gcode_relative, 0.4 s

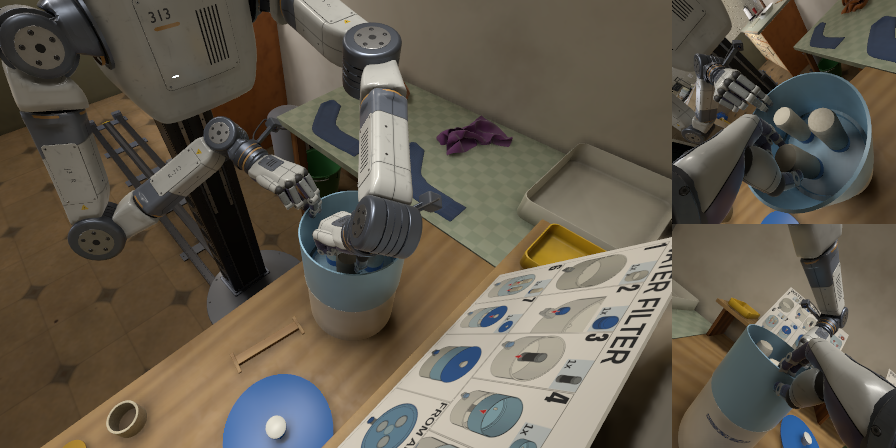R 407 20 267, 56 10 -82, 81 15 57, 0, tips 16 39 124, 24 54 125, 7 54 125, -10 43 56, -22 42 51. L 533 -2 253, 0 -1 -100, 98 -18 0, 25, tips 21 -18 124, 14 -72 125, 7 -45 63, -10 -43 56, -22 -42 51. Base. Camera 803 -268 781, -49 44 -75, 68 73 -2

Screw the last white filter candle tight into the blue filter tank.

T1 G91 G1 X0.0 Y0.0 Z0.0 A0.0 B0.0 C0.0 S0.0
T1 M100 (thumb) -1.8 -17.9 7.1
T1 M100 (index) 2.5 9.0 3.7
T1 M100 (middle) 1.2 11.1 5.4
T2 G91 G1 X0.0 Y0.0 Z0.0 A0.0 B0.0 C0.0 S24.0
T2 M100 (thumb) 8.5 27.9 7.0
T2 M100 (index) -3.8 -25.9 7.6
